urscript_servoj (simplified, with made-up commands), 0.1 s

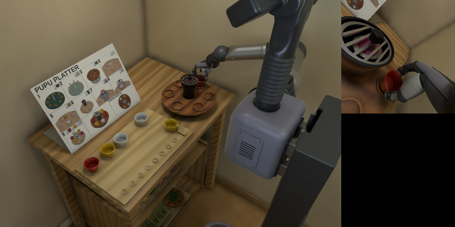R joints 68 86 93 95 67 38 -148, 491 -419 91, 0 0 -100, 99 -17 0, 48, tips 13 9 105, 20 70 106, 5 69 105, -9 36 47. Torso joints 810. Base. Camera -109 624 975, 44 -59 -68, -80 -60 0
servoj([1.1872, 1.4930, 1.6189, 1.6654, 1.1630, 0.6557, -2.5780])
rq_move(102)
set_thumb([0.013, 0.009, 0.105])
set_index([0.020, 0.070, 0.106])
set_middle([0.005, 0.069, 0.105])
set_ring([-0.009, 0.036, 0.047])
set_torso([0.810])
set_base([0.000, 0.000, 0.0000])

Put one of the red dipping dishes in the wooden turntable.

servoj([1.1794, 1.4872, 1.6101, 1.6580, 1.1537, 0.6402, -2.5694])
rq_move(147)
set_thumb([0.013, 0.020, 0.104])
set_index([0.019, 0.064, 0.105])
set_middle([0.005, 0.063, 0.104])
